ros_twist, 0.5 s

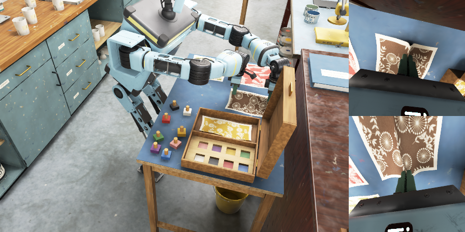R 482 94 53, 0 0 -100, 22 -98 0, 2. L 668 130 53, 0 0 -100, 22 -98 0, 2. Base. Camera 834 -1132 996, -38 63 -67, 86 52 0

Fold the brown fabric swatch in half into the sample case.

right_twist: {linear: {x: -0.017, y: -0.003, z: 0.081}, angular: {x: 0.00, y: 0.00, z: 0.00}}
right_gripper: {position: 0.004}
left_twist: {linear: {x: -0.017, y: -0.001, z: 0.084}, angular: {x: 0.00, y: 0.00, z: 0.00}}
left_gripper: {position: 0.004}
cmd_vel: {linear: {x: 0.000, y: 0.000}, angular: {z: 0.000}}
